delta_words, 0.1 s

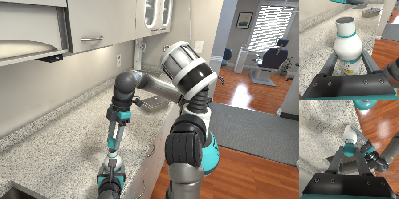R -101 424 494, -17 98 -13, 64 1 -76, 37. L -106 547 501, -12 36 92, 99 0 14, 64. Camera 635, 3 44 90, 100 -7 0

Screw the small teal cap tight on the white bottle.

R away 1 tipaway 0 close 9 L right 0 tipaway 0 close 10
